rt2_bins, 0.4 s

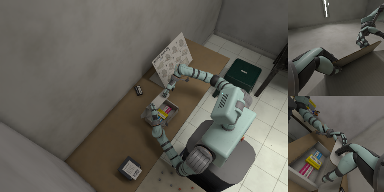R 482 -93 214, 1 21 -98, 6 98 21, 77, tips 12 -6 104, 18 84 105, 5 84 105. L 509 61 214, 81 -56 -17, -17 5 -98, 2, tips 12 -32 104, 17 -46 105, 2 -49 107. Base. Camera 14 586 1542, 38 -35 -86, -74 -66 -6

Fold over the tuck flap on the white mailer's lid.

0 129 128 123 128 128 128 14 128 128 128 128 128 128 129 127 128 113 130 119 158 138 115 218 128 133 128 128 122 128 128 121 128 128 128 128
